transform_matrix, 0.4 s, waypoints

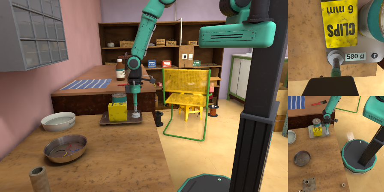R 397 305 37, 1 0 -100, 71 -70 0, 40. Camera -176 886 397, 63 -72 -30, -76 -66 -3
matrix: 0.703 0.712 0.006 0.397 0.712 -0.703 0.004 0.305 0.007 0.002 -1.000 0.037; gripper: 0.040

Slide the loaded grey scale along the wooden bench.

matrix: 0.703 0.712 0.006 0.396 0.712 -0.703 0.004 0.303 0.007 0.002 -1.000 0.018
